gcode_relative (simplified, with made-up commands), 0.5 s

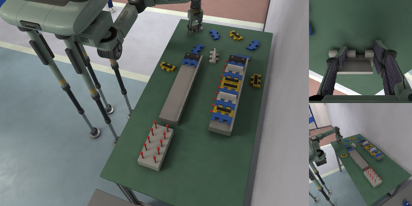R 594 449 19, 0 0 -100, -79 -62 0, 53. Base. Camera 910 -823 1035, -28 51 -81, 93 37 -9

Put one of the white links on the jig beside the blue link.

G91 G1 X1.9 Y-16.4 Z32.0 A0.0 B0.0 C-1.4 S44.0
